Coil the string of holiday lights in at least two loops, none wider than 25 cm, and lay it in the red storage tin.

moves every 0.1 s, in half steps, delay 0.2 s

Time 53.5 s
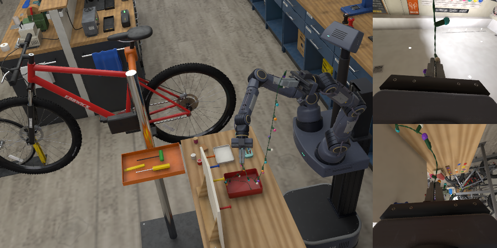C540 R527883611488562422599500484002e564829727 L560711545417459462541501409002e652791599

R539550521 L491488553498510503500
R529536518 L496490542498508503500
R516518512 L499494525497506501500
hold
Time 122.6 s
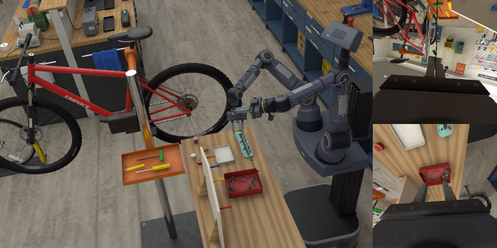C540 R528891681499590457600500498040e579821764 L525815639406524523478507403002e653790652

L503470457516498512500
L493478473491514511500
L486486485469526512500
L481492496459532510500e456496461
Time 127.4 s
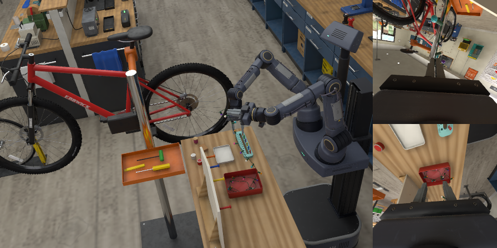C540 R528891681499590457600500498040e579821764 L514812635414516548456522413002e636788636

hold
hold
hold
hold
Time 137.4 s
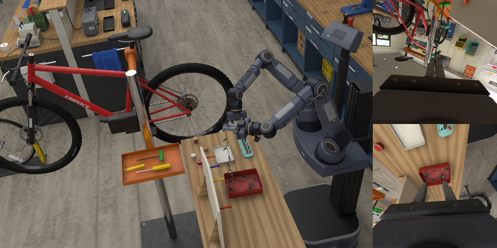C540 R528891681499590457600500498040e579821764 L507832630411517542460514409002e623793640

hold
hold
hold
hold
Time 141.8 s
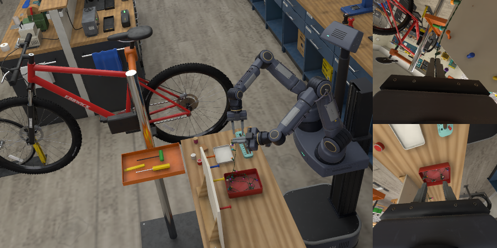C540 R528891681499590457600500498040e579821764 L518853623411532534480539410002e626791638

L537558508517488480500
L538554511516488482500
L532546510512492484500
L524534507507494488500
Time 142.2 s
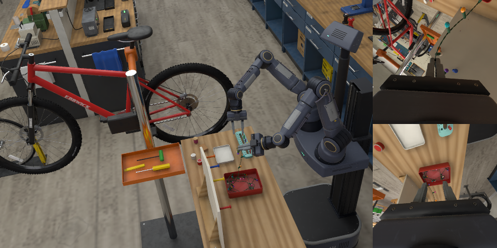C540 R528891681499590457600500498040e579821764 L525866623414541530495551414002e626792639

L514520504504496493500
hold
hold
L503498499
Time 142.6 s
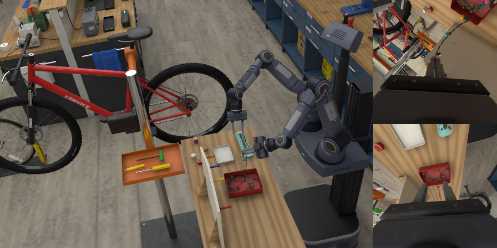C540 R528891681499590457600500498040e579821764 L530874624416547528504557418002e625792640

hold
hold
hold
hold
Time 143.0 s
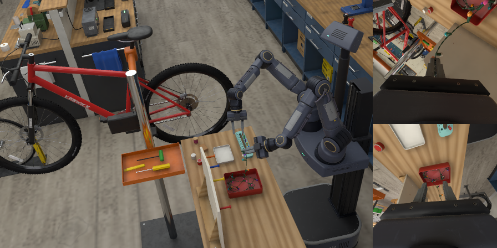C540 R528891681499590457600500498040e579821764 L530874624417547529504557418002e625792640

hold
hold
hold
hold
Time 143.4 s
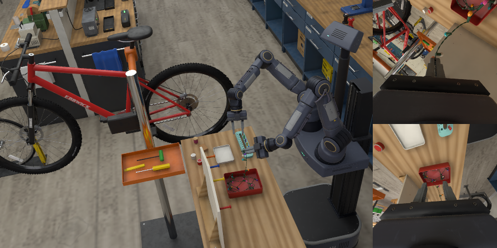C540 R528891681499590457600500498040e579821764 L530874624417547529504557418002e625792640

hold
hold
hold
hold
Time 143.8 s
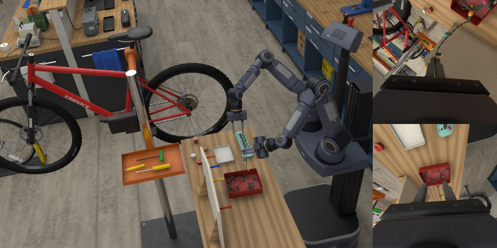C540 R528891681499590457600500498040e579821764 L530874624417547529504557418002e625792640

hold
hold
hold
hold
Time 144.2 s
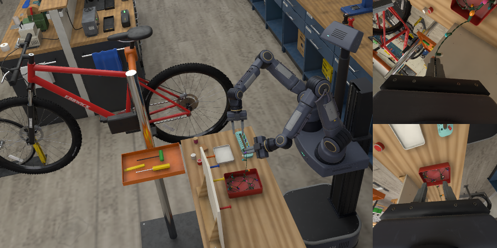C540 R528891681499590457600500498040e579821764 L530874624417547529504557418002e625792640

hold
hold
hold
hold
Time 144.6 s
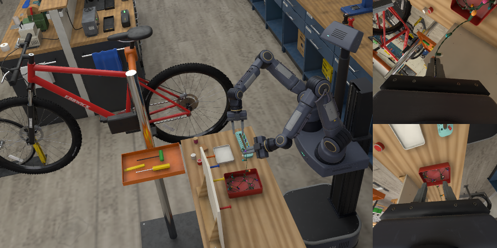C540 R528891681499590457600500498040e579821764 L530874624417547529504557418002e625792640

hold
hold
hold
hold
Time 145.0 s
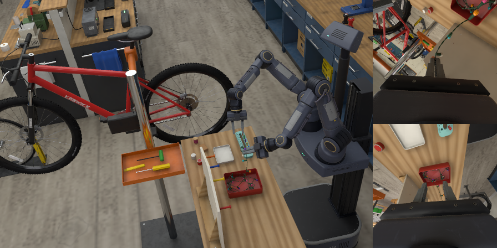C540 R528891681499590457600500498040e579821764 L530874624417547529504557418002e625792640

hold
hold
hold
hold
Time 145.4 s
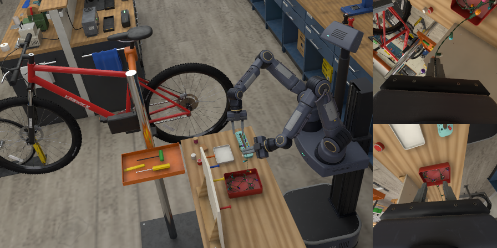C540 R528891681499590457600500498040e579821764 L530874624417547529504557418002e625792640

hold
hold
hold
hold
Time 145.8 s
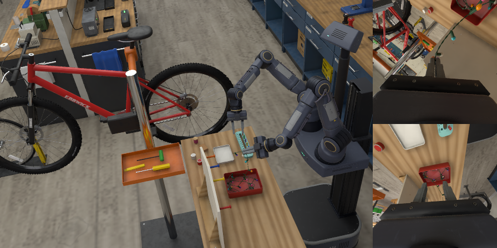C540 R528891681499590457600500498040e579821764 L530874624417547529504557418002e625792640

hold
hold
hold
hold
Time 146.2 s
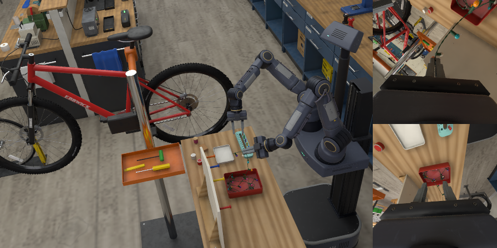C540 R528891681499590457600500498040e579821764 L530874624417547529504557418002e625792640

hold
hold
hold
hold
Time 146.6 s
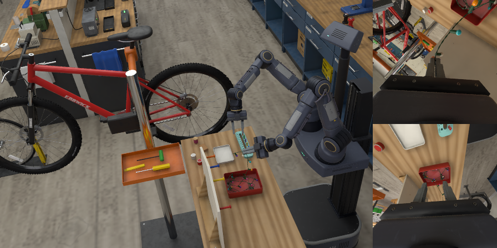C540 R528891681499590457600500498040e579821764 L530874624417547529504557418002e625792640

hold
hold
hold
hold
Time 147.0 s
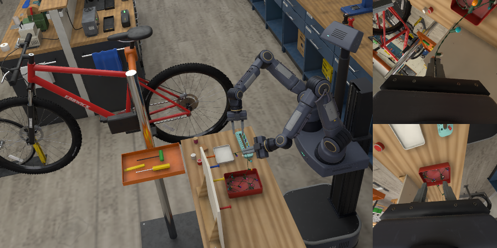C540 R528891681499590457600500498040e579821764 L530874624417547529504557418002e625792640

hold
hold
hold
hold
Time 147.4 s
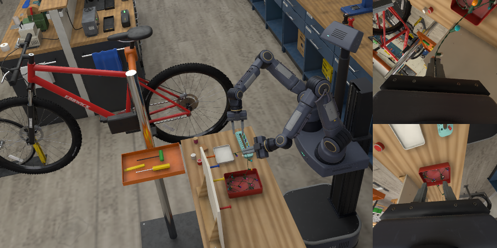C540 R528891681499590457600500498040e579821764 L530874624417547529504557418002e625792640

hold
hold
hold
hold
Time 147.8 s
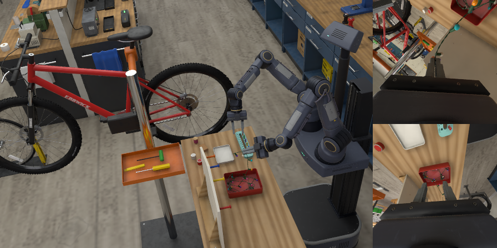C540 R528891681499590457600500498040e579821764 L530874624417547529504557418002e625792640

hold
hold
L513510506501498491500
L525524513500496481500
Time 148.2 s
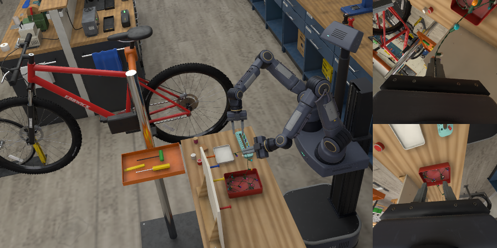C540 R528891681499590457600500498040e579821764 L530874624417547529504557418002e625792640

L534536521499496471500
L537542527497496466500
L532538529495496469500e513500522
L522528522496496476500
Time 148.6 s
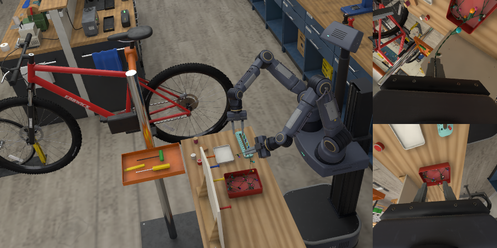C540 R528891681499590457600500498040e579821764 L534879627422557527512555418002e628791642

L512514512498498487500
L505504503
hold
L503498499500500500500
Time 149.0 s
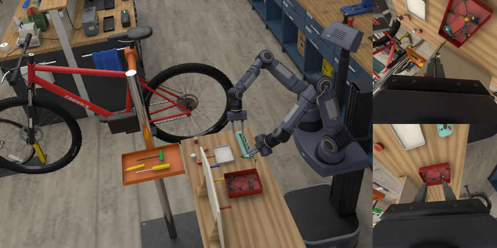C540 R528891681499590457600500498040e579821764 L538885632433570523524550417002e629792646

hold
hold
hold
L503500499
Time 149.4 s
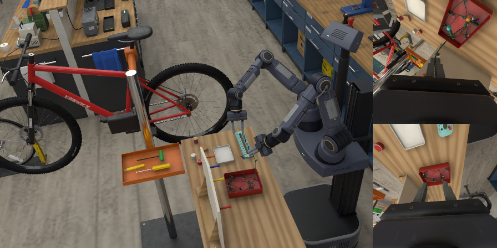C540 R528891681499590457600500498040e579821764 L538885632433570523524550417002e630792646

hold
hold
L503500499
Re498508499 L503504499e499508502
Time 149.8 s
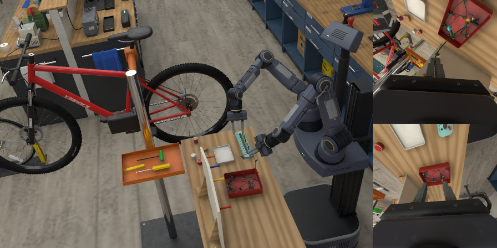C540 R528891681499590457600500498040e579821764 L538885632433570523524550417002e629792646

Re501512498 L503512499e499516502
Re502516497 L502520501e500522500
R501496498500500500500e505518496 L502524501e500526500
Re505524496 L503530499e499532502
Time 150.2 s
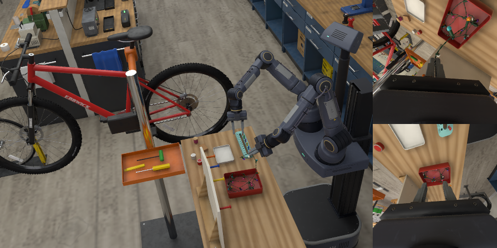C540 R528891681499590457600500498040e579822764 L538886632433570523524550417002e629793646

R503496499e507526497 L503534499e499538502
Re508528495 L503538499e499540502
Re508530495 L503540499e500542500
Re506532494 L503540499e500544500
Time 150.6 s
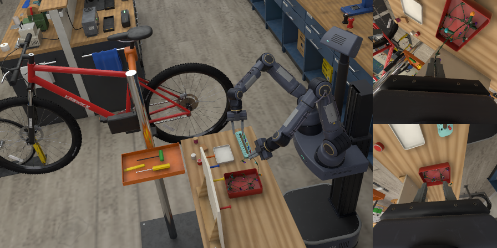C540 R528891681499590457600500498040e581827763 L538893632433570523524550417002e629800646

Re506534494 L503540499e500544500
Re504532493 L501540498e499542502
Re504530493 L501536498e497540501
R503500499e502528492 L503534499e497536501
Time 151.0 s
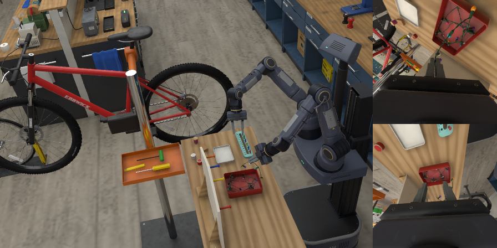C540 R528891681499590457600500498040e583833762 L538902632433570523524550417002e630809646

Re501526494 L503530499e500532500
Re501522494 L503524499e497526501
R501500498e500516496 L503518499e497520501
Re498510496 L503512499e497512501
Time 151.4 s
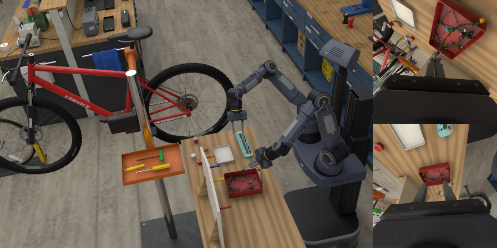C540 R528891681499590457600500498040e584839761 L538910632433570523524550417002e630816646

Le497506501
hold
hold
hold
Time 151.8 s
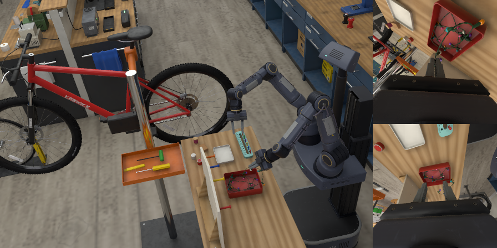C540 R528891681499590457600500498040e584841760 L538912632433570523524550417002e630819646

hold
L494490506499500497500
L486482515498500496500
L476472525495502492500
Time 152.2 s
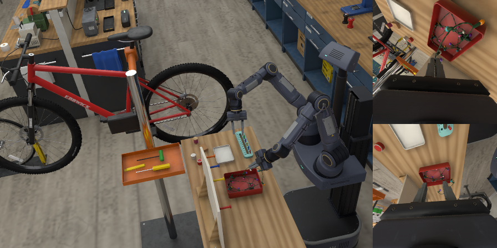C540 R528891681499590457600500498040e584841760 L538912632433570523524550417002e630819646

L468470530495502492500
L461482530496502491500
L454500530496502491500
L455520524495502490500
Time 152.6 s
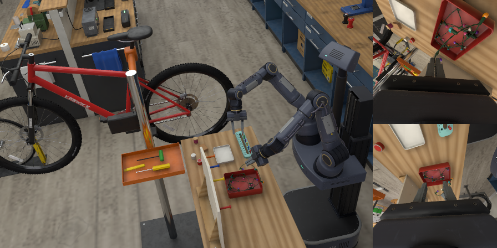C540 R528891681499590457600500498040e584841760 L533908636437574522526547415002e629821653

L459532517494502491500
L466544510495502492500
L472550504495502492500
L479544499497502493500
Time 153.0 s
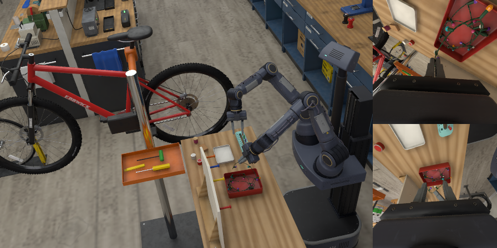C540 R528891681499590457600500498040e584841760 L524911642443580520528541413002e620828661

L487532499498502496500
L495518497
hold
L503498499
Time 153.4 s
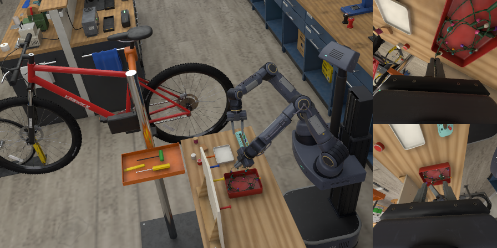C540 R528891681499590457600500498040e584841761 L519920642447583518528538412002e611834663

hold
hold
hold
hold
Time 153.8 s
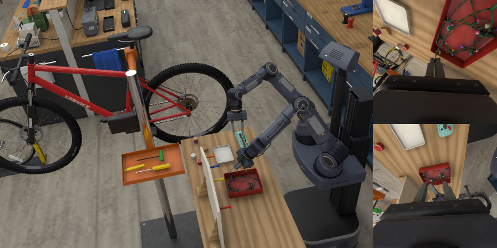C540 R528891681499590457600500498040e584841761 L518921642447583518528538412002e611834663

L494504499502494497500
L484514500505490496500
L473524502506484494500
L470528503509480494500
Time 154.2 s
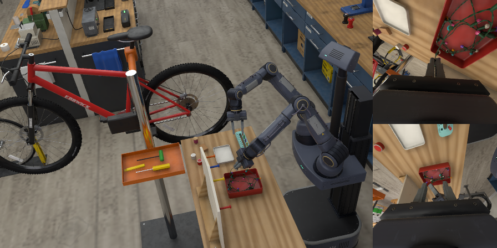C540 R528891681499590457600500498040e584841761 L518921642448583518530538412002e610835663

L470532503510478492500
L473534498511478493500
L485540493512478491500
L498544487511478490500
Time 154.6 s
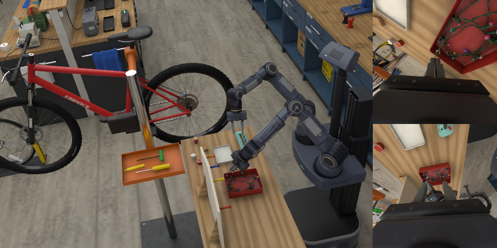C540 R528891681499590457600500498040e584841761 L511927643450585516543541420002e603841666

L508546486510476492500
L512544488510478492500e481526507
L513536489509482494500e484528511
L510526492506486494500e488526512
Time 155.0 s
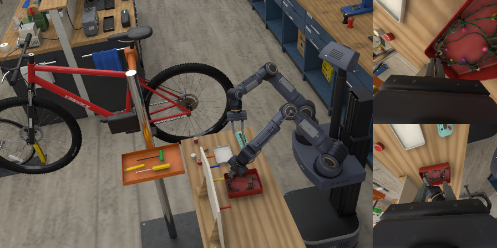C540 R528891681499590457600500498040e584841761 L510937641453587514559543432002e597848666

L508514495e493516508
hold
L503498499
hold
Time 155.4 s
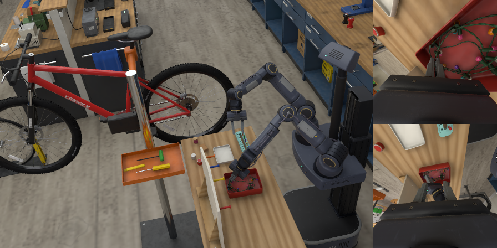C540 R528891681499590457600500498040e585841761 L511943640455588514567543440002e595852669

hold
hold
hold
hold
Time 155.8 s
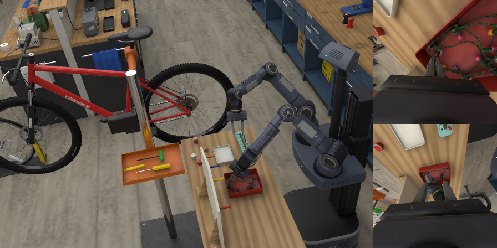C540 R528891681499590457600500498040e585841761 L511943640455588514567543440002e595852669

hold
hold
hold
hold
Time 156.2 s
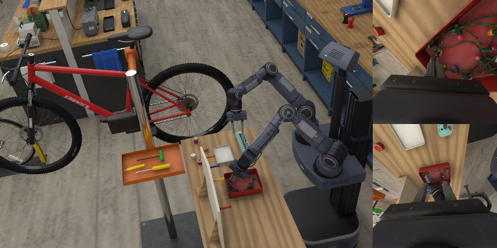C540 R528891681499590457600500498040e585841761 L511943640455588514567543440002e595852669

hold
hold
hold
hold
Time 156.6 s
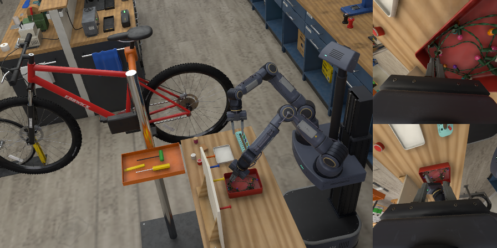C540 R528891681499590457600500498040e584841761 L511943640455588514567543440002e595852669

hold
hold
hold
hold
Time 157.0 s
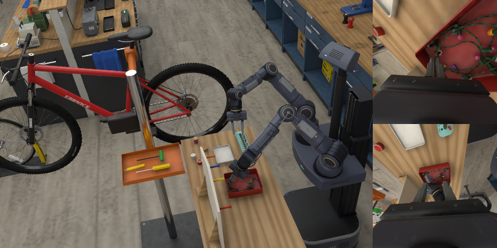C540 R528891681499590457600500498040e585841761 L511943640455588514567543440002e595852669

hold
hold
hold
hold
hold
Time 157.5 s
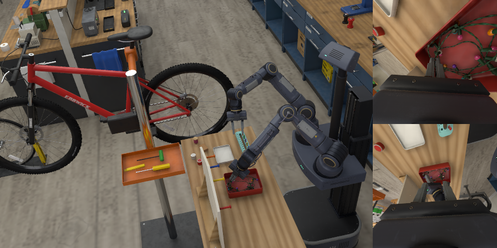C540 R528891681499590457600500498040e585841761 L511943640455588514567543440002e595852669

hold
hold
hold
hold
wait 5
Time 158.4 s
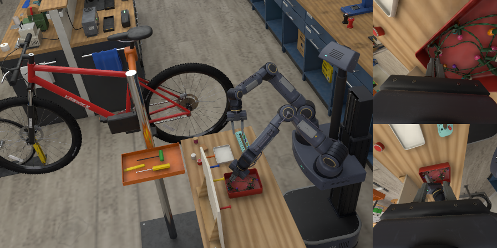C540 R528891681499590457600500498040e585841761 L511943640455588513567543440002e595852669

hold
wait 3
L503508499e494512506
L503516499500500500520e491522511
L503514499e492520509
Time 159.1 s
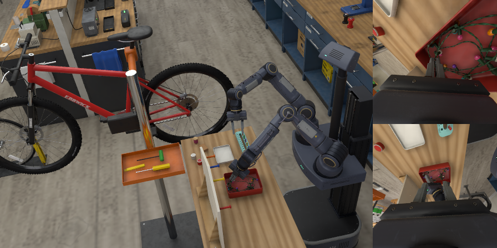C540 R528891681499590457600500498040e585841761 L511943640455588513567543440002e595852669

hold
hold
hold
hold
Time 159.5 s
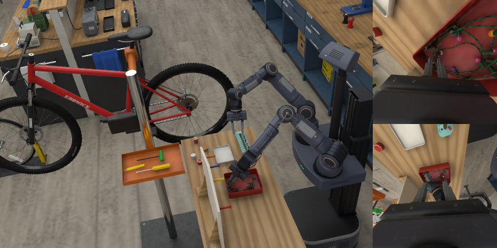C540 R528891681499590457600500498040e585841761 L511945640455589513567543440018e594855670

L501496498
L505484499
L509468496
L515448495
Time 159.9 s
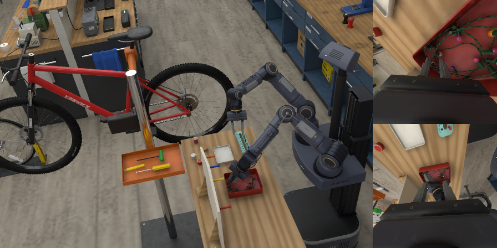C540 R528891681499590457600500498040e585841761 L511945640455589513567543440022e594855670

L519432493502500501500
L527414486502500504500
L536406480503502507503
L546408467505508510500
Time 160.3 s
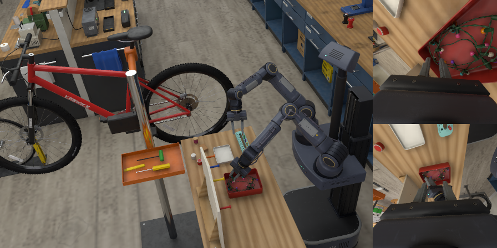C540 R528891681499590457600500498040e585841761 L514936639455588514567543440022e599849670

L550418456508510514506
L555424447507512519500
L558428446506514520500e554438442
L559430445509514520503e554446437
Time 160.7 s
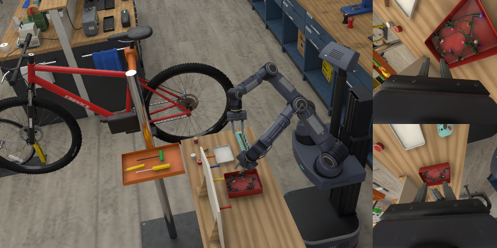C540 R528891681499590457600500498040e584841761 L523917632449584519561551439028e610835664

L558430446509512520505e558450432
L553438450507510519500e554460437
L544448461507510516500
L532460470505508510500
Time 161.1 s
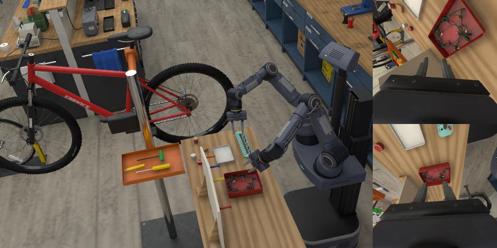C540 R528891681499590457600500498040e584841761 L535902621440574529546563437033e622823650

L523470477503506507500
L514484488
L507494497
hold
